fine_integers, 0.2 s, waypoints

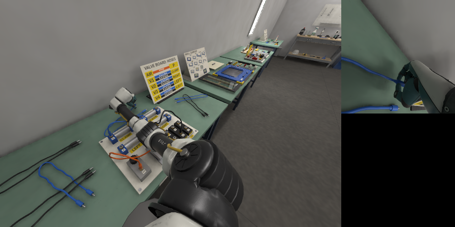R 573 -593 32, -22 -35 -91, 85 -52 0, 1, tips 14 35 106, 19 56 108, 7 45 63, -11 43 55, -23 42 51. Base. Head -64 40. Camera 48 -82 588, 30 -68 -66, -90 -43 4
57250,-59308,3183,25167,14141,-5484,107,1449,3488,10596,1894,5646,10823,673,4544,6271,-1061,4341,5528,-2266,4244,5072,0,0,0,-11247,7059

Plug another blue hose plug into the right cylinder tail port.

57318,-59234,654,25087,14159,-5334,52,1649,4688,9996,2194,4146,9723,673,4544,6171,-1036,4283,5533,-2166,4244,4972,0,2,-1,-11241,7060
